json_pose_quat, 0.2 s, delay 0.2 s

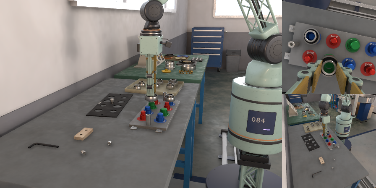R 339 -499 902, 0 0 -100, 100 9 0, 39. Base. Camera 1432 -188 1218, -91 -30 -29, -31 95 -1
{"arm": {"position": [0.339, -0.499, 0.902], "rotation": [0.000, 0.675, 0.738, 0.001], "gripper": 0.039}, "base": [0.000, 0.000, 0.000]}

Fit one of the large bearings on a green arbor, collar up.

{"arm": {"position": [0.340, -0.498, 0.897], "gripper": 0.000}}
